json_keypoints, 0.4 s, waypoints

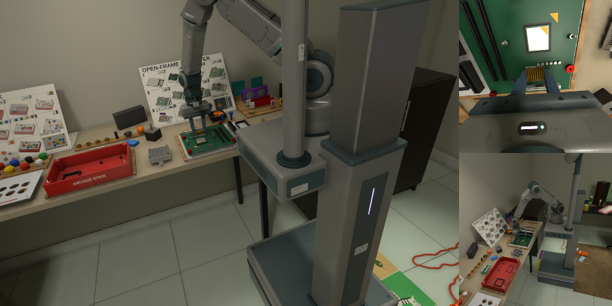R 438 303 42, 1 1 -100, 3 100 1, 35. Base. Camera -582 492 544, 81 -25 -52, -35 -93 -11
{"arm": {"points": [437.5, 301.8, 162.2, 437.5, 275.5, 42.0, 439.0, 330.0, 42.5]}, "base": [0.0, 0.0, 0.000]}

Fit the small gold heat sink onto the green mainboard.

{"arm": {"points": [437.7, 302.1, 156.2, 437.3, 280.4, 36.1, 439.2, 325.1, 36.4]}, "base": [0.1, 0.0, -0.001]}
